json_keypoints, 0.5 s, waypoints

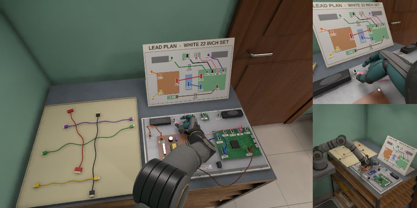R 587 -253 898, 54 54 -64, 71 -71 0, 16, tips 13 20 104, 13 60 106, 5 36 62. Base. Camera 188 -98 1601, 58 -7 -81, -12 -99 0
{"arm": {"points": [522.0, -318.1, 975.0, 574.7, -240.3, 898.3, 599.9, -265.5, 898.2], "thumb": [12.5, 19.6, 104.3], "index": [12.9, 59.5, 105.6], "middle": [5.4, 36.1, 62.3]}, "base": [0.0, 0.0, 0.000]}

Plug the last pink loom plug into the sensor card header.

{"arm": {"points": [522.1, -319.2, 954.3, 574.8, -240.6, 878.5, 599.6, -265.5, 878.1], "thumb": [12.7, 18.9, 104.3], "middle": [5.4, 36.1, 62.4]}}
